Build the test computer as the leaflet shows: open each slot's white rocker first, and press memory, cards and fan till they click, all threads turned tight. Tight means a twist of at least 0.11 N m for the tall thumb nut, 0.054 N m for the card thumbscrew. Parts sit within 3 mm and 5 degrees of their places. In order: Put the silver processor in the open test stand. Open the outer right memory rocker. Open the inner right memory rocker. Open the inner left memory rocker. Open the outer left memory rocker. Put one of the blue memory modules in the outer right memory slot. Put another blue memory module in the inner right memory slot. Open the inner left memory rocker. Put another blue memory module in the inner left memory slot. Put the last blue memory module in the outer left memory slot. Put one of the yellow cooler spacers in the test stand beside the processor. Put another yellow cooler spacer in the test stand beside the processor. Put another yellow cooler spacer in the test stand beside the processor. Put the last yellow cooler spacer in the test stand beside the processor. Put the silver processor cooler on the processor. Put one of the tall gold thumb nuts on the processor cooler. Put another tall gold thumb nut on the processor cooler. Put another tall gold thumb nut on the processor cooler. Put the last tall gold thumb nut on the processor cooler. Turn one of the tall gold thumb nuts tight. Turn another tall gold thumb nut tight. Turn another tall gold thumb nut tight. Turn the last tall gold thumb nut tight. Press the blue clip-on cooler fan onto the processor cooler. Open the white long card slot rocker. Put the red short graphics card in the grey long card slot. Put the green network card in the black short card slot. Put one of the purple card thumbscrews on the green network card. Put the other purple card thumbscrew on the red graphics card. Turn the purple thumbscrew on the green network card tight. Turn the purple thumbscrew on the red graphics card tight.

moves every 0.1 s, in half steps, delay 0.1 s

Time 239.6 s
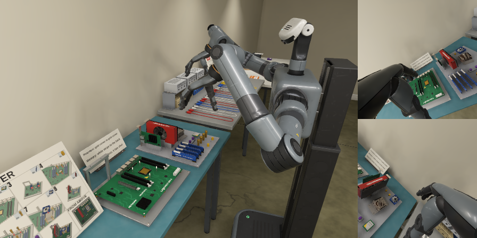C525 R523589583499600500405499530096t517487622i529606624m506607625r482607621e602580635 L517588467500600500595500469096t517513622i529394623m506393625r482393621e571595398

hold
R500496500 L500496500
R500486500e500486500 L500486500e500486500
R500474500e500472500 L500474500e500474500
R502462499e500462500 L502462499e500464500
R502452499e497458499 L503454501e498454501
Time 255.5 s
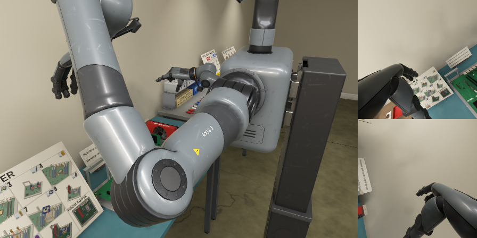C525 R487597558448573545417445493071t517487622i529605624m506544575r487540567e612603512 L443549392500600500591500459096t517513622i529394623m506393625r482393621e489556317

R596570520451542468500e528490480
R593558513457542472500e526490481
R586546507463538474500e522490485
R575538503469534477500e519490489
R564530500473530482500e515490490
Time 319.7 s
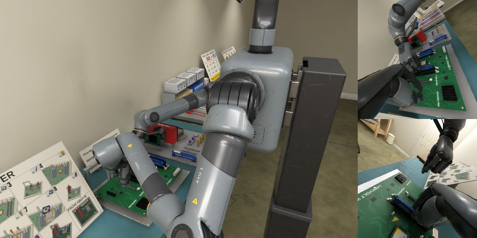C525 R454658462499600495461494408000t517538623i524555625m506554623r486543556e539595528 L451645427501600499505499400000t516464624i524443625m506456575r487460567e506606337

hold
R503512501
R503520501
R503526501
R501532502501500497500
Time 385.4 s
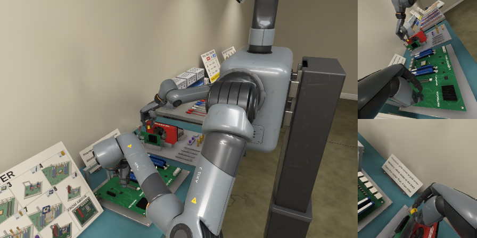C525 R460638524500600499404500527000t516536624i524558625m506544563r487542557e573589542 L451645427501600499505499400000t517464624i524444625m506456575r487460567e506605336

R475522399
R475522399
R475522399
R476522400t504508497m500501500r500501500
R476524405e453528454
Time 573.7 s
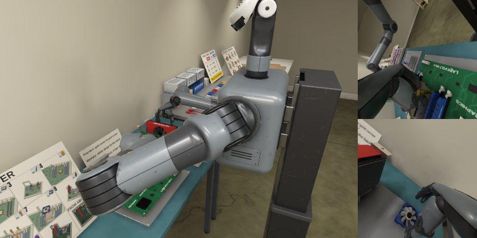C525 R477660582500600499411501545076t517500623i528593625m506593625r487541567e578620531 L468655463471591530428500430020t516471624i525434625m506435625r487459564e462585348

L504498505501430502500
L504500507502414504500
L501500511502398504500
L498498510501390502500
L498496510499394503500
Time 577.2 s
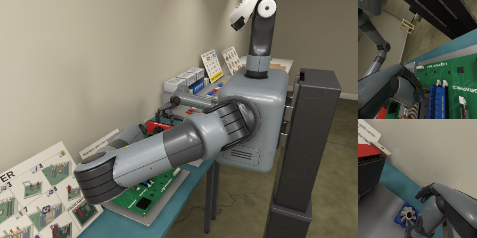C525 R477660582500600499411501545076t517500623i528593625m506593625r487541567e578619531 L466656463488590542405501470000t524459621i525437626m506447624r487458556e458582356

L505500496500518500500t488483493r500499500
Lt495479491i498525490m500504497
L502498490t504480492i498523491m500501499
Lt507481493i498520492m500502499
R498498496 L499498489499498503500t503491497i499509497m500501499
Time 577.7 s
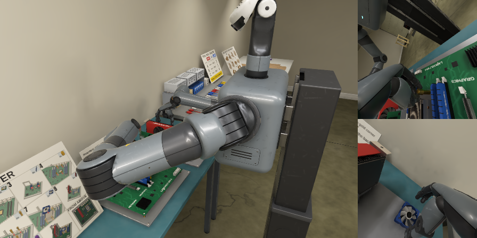C525 R477660582500600499411501545076t517500623i528593625m506593625r487541567e578619531 L467656464496590543401502487000t508461621i525441625m506451621r486457556e457584360

L499498489499496503500t499500500i500499500m500501500
L499498489498494501500t499501500m500500499
R503496496 L500496491498492501500i500499499m500499499
L503494492500486500500t500501499i500499499m500499499
L503494492500478500500t500503499i500497499m500497499
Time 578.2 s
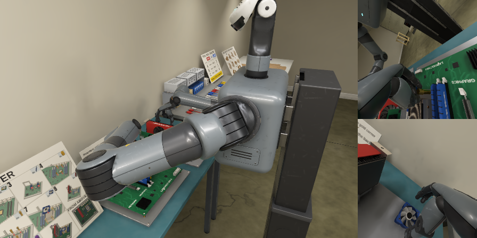C525 R477660582500600499411501545076t517500623i528593625m506593625r487541567e578619531 L467655463494590543401501483003t508463622i525438626m506448622r486457556e457583359

L504498494498462501500t504505501i500496500m500490502r500502504
L504502498498448501500t506506502i500498500m500487503r500501505
L506502499498442501500t507504502m500487503r500501505
R501500502 L505500502500442500500t505503501i500501500m500490502r500501506
L509498505503442501500m500498501
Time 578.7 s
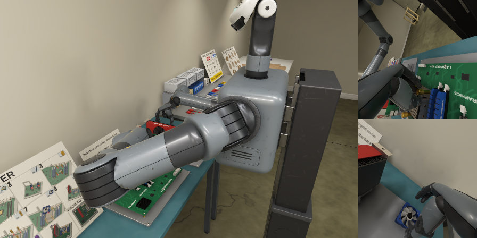C525 R477660582500600499410501545076t517500623i528593625m506593625r487541567e578619531 L467655462478591536415500448017t513469623i525435625m506436624r487458561e460580351

L510498506503442501500m500503500r500501504e546582466
L507498505503440501500e557604475
L503498505501432502500t501500500e564610489
R499500498 L504498507501414502500
L500496509502398504500
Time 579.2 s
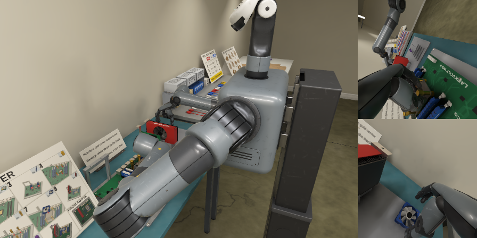C525 R477660582500600499411500545076t517500623i528593625m506593625r487541567e578619531 L469655463462591518456499410018t516470623i525436625m506436624r487460566e471600345

L498496510502390504500
L498496510502392504500
L498496510502404504500e554570601
L499496507502426504500
L499496503500458504500
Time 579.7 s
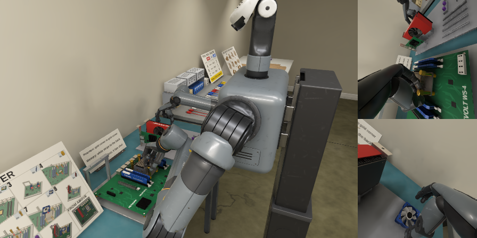C525 R477660582500600499411500545076t517500623i528593625m506593625r487541567e578619531 L469654464461590480545500411018t517470623i525436625m506436624r487460566e490628364

hold
hold
hold
hold
L500502500i500502500m500501500
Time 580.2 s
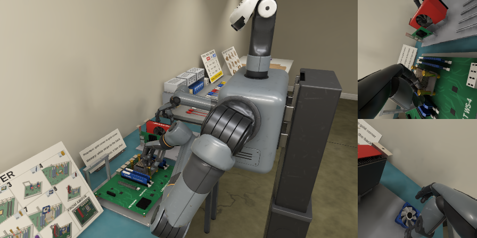C525 R477660582500600499411500545076t517500623i528593625m506593625r487541567e578619531 L469654464464589473561501421018t517470623i525436625m506436624r487460566e493631371

L500504500t500496500i499506500m500505500
L500506500502502499500
L500506500502504499500i499506500m500505500
L501502497500512500500t500496500i499506499m500505500
L501502497500522500500t500501500i500501499m500505500
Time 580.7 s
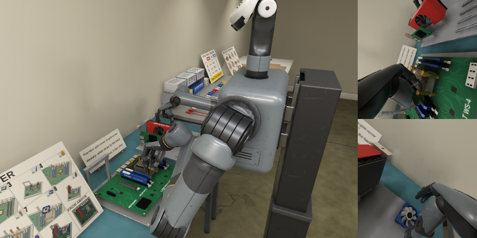C525 R477660582500600499411500545076t517500623i528593625m506593625r487541567e578619531 L469655465464590474560501420010t517467623i525441625m506441624r487460566e493631370

L500502496500542500500t500496499i500505499m500502499
L501502493499560498500t501485495i499509497m500505497r500500498
L502500490499566498500t503474490i499514495m500509494r500500497
L500500491502568499500t503473489i499516494m500511494e455438431
L498500492502570499500t502476490i499517493r500500497
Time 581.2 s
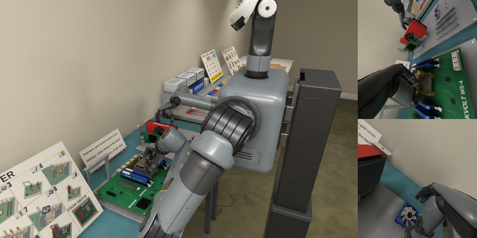C525 R477660582500600499411500545076t517500623i528593625m506593625r487541567e578619531 L469655464457590490521500402006t518465623i524442625m506443624r487460565e486623356

L499500494499570498500m500511494r500500497
L497500495499570498500t499478490
L497500495499570498500i498519492r500500497
L499502494500568500500
L499502494502568499500t495481492i498521491r500499497
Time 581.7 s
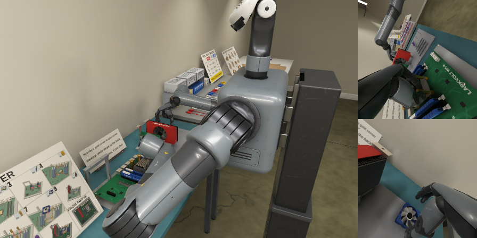C525 R477660582500600499411500545076t517500623i528593625m506593625r487541567e578620531 L468656463461590518457500410003t522461622i525440626m506444624r487459561e471601345

L496502495499564498500
L495502494497560499500e461434534
L495502494497562499500t491484494r500499499e478478533
L494502496500568500500e482500540
L495500498499564498500t490486494m500512493r500499499
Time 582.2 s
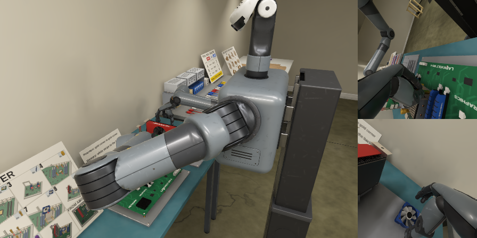C525 R477660582500600499411500545076t517500623i528593625m506593625r487541567e578619531 L467656462478590537414500449000t524458621i525440626m506443625r487458558e459581351

L494498501500554500500t490486494i499517493m500515492
L492498506502536499500i499510496m500518490
L494496510502516499500
Lt494484493i499510496m500519490
hold
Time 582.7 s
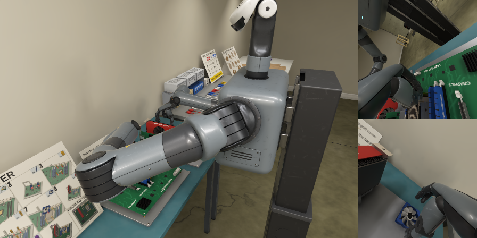C525 R477660582500600499410500545076t517500623i528593625m506593625r487541567e578620531 L468656461496590543401502487000t519459621i524449623m506440625r486457557e457583358

Lt495486494i499510496m500517491
R502502504 L496498511t497494497i500504498m500508496
L496498511501498502500t500501500i500499500m500499500
R499502503 L496496511501494502500i500499500
R496502502 L497494508501490502500t499502501i500499500m500498500
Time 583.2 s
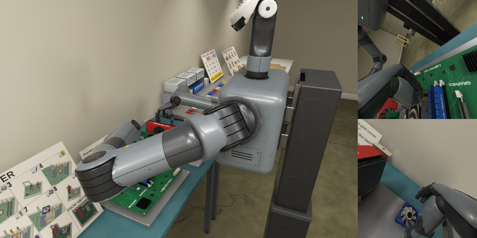C525 R477659582500600499411500545076t517500623i528593625m506593625r487541567e578620531 L468656461496590542401502486000t520459621i524447624m506440626r486457557e457583359

L499492507500484500500t498503500i500499499m500498499
L501492506500478500500t498504500i500497499m500497499
L501494506498464501500t497508501i501492500m500497499r500501504
L503498505499450503500t496509501i501491500m500499499r500502506e507480470
L504500505501442502500i501491501r500502508
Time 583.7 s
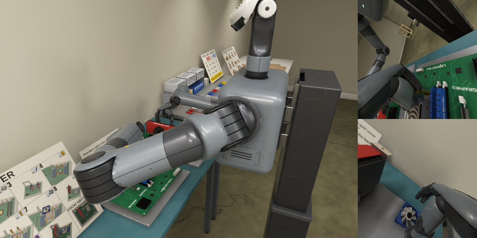C525 R477660582500600499411500545076t517500623i528593625m506593625r487541567e578620531 L467655462487591540406501467010t519465622i525441624m506435625r487458557e458581355

L505500502502442499500t499502501m500501500
L510500502502444499500i500500501r500500504e530546465
L510498502501442502500r500500502e547586464
L506498504501440502500i500503500e554600474
L503500505501436502500
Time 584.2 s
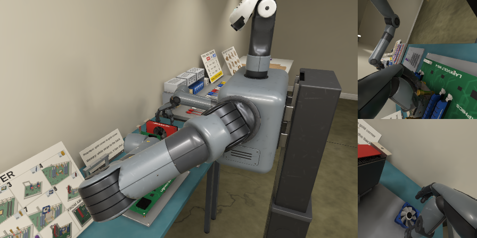C525 R477660582500600499411501545076t517500623i528593625m506593625r487541567e578619531 L468654463468591527435500424019t517471623i525434625m506436625r487460566e464588346

R500500500 L502502508501418502500
L502500508501400502500
L500498509502392504500
L498498510502392504500
L497498508499402503500
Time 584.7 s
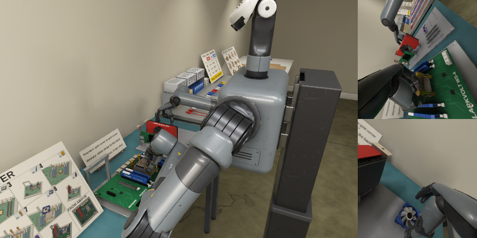C525 R477660582500600499411500545076t517500623i528593625m506593624r487541567e578619531 L469654464457590496509500400018t517470624i525436625m506436625r487460566e482619353

L497498504499422503500
L500500500499454503500
hold
hold
hold
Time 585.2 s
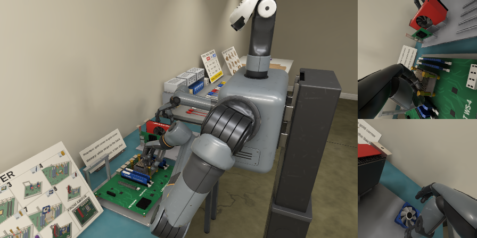C525 R477660582500600499411501545076t517500623i528593625m506593625r487541567e578619531 L469654465464590474560501420018t517470624i525436625m506436625r487460566e493631370

hold
hold
L498502501t500497500i500503500m500504500
L497504499t500496500i500505500m500505500
L499504498t500496500i500505500m500505500
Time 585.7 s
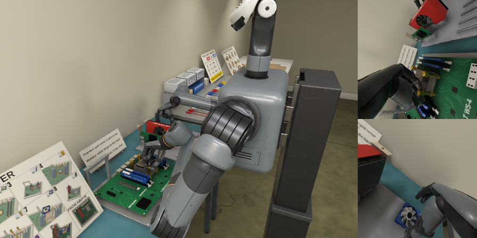C525 R477660582500600499411500545076t517500623i528593625m506593625r487541567e578619531 L469654465464590474561501421017t517470624i525436625m506437625r487460566e493631370

L501506497500504500500t500496500i499505500m500505500
L502504499500512500500t500501500m500505500
L501502497500524500500t500499500i500502500m500501500
L500502496500542500500t501489497i500506498m500504498r500500499e471472450
L501502493499558498500t502477492i499510496m500508495r500500497
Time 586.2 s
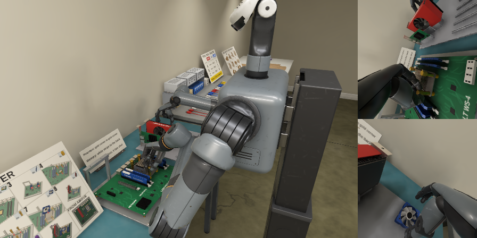C525 R477660582500600499411500545076t517500623i528593625m506593625r487541567e578619531 L469655464462589477553501415009t517468624i525441625m506443625r487460566e491630367

L501500493499566498500t503471488i499515494m500512493
L499500494502568499500r500500497
L499500494502568499500i499517493m500513493r500500497
L499500494500570500500t500475489
L498500496499570498500i498519492r500500497
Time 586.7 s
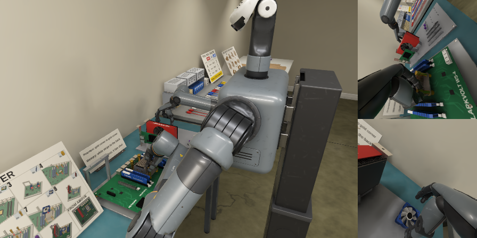C525 R477660582500600499411500545076t517500623i528593625m506593625r487541567e578619531 L468655463456590502496500400004t520463623i525440625m506444624r487460562e481616350

L500502496499570498500
L500502496499568498500t497477490m500511494r500499497
L500502496499568498500
L500502496500564500500t494480491i498522491r500499498
L497502495500558500500t492481492r500499498e462432532
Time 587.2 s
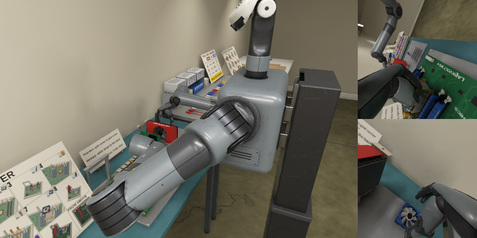C525 R476660582500600499411501545076t517500623i528593625m506593625r487541567e578619531 L467656463467590527437500423001t524459621i525438626m506446624r487459558e465589346

L497502495499560498500e476468532
L497502495499566498500t490482492i498524490r500499499
L500502496500566500500
L500502496500558500500t488484493i498525490m500507495
L502502495499540498500t486485493m500504497
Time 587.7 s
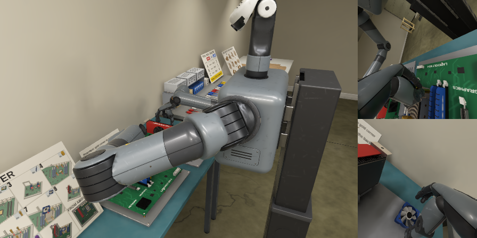C525 R477660582500600499411501545076t517500623i528593625m506593625r487541567e578619531 L466655463487590541405501469000t526457621i525437626m506450622r486457556e458580356

Lt486485493i498524490m500498501
L503502496498504501500
Lt485485493m500497502
Lt488485493i498524490
L505502497t494492497i499512496m500499500
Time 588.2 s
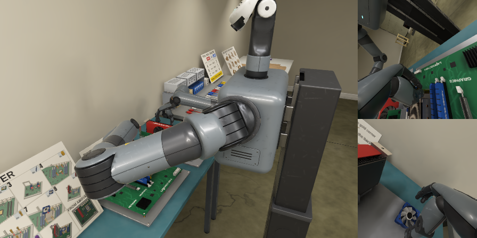C525 R477660582500600499411501545076t517500623i528593625m506593625r487541567e578619531 L466655463495590543401501486000t523458621i525438626m506454620r486457556e457582359

Lt502499500i500501500m500500499
Lt502500500i500499500m500499500
Lt501501500i500499500m500498500
Lt500502499i500499499m500497500
Lt499503499i500498499m500495500
Lt496509501i500497499m500484503r500501504
Lt493512502i500498499m500480505r500502506
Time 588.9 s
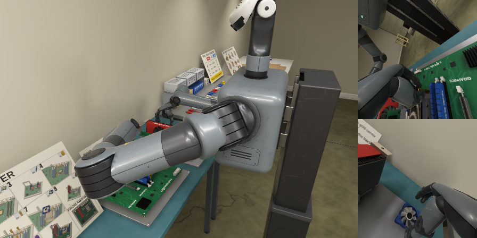C525 R477660582500600499411501545076t517500623i528593625m506593625r487541567e578619531 L466655463495590543401501486001t525461621i525434625m506453618r486457556e457582359

Lt493509502i500501499m500477507r500503507
Lt496503501m500477507r500501506
L505496497t498500501i500502500m500481506r500500504
L499476503500494500500i500502500m500499501
L496470506504476498500m500508499r500500502
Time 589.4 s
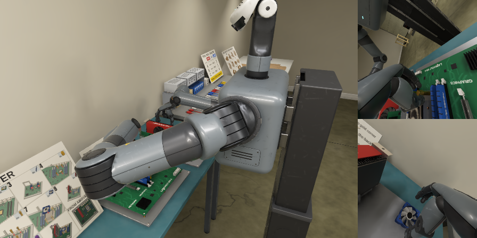C525 R477660582500600499411500545076t517500623i528593625m506593625r487541567e578619531 L467654462495590543401501486024t518470623i525435624m506425626r487460565e457582359

L495478509507452496500m500510499r500500501e510480462
L496486511509440496500e511478463
L494488514508440494500
L493490517508442494500
L494492519508446494500
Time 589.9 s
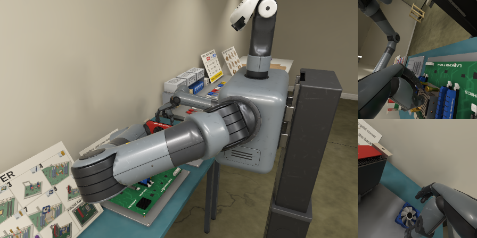C525 R477660582500600499411500545076t517500623i528593625m506593625r487541567e578619531 L465649465478589541418506443018t517470624i525436624m506436625r487460567e459577351

L498494519510452493500
L497496517510454493500
L494496516507452492500
L493496517506450490500
L490498520506448490500
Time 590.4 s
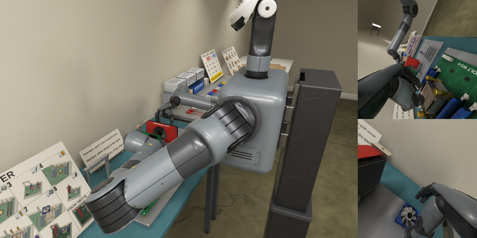C525 R477660582500600499411500545076t517500623i528593625m506593625r487541567e578619531 L463647470467588534453516413018t517470624i525436624m506436625r487460567e466591346

L490498520506448490500
L489498519505448491500
L488498517504448489500
L489498519505446488500
L487498520505448487500
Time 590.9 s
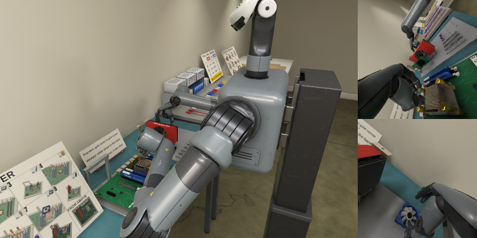C525 R477660582500600499411500545076t517500623i528593625m506593625r487541567e578619531 L461647475464591521500523403018t517470624i525436624m506436625r487460567e479615351

L490498520504450485500
L489500519502450486500
L489500519502450486500
L488500517502452486500
L488500517501456484500
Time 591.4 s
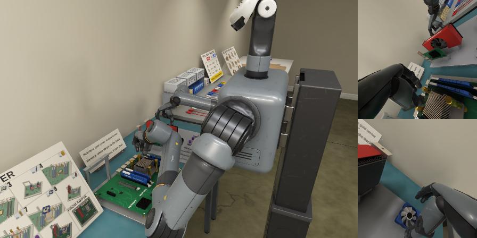C525 R477660582500600499411500545076t517500623i528593625m506593625r487541567e578619531 L458646480471595508547522414018t517470624i525436624m506436625r487460567e490629367

L487502520503448479500
L485504523502432472500e520510591
L485508525501428470500e492492588
L486512522501432470500e468476571
L489522514500452478500e466476541
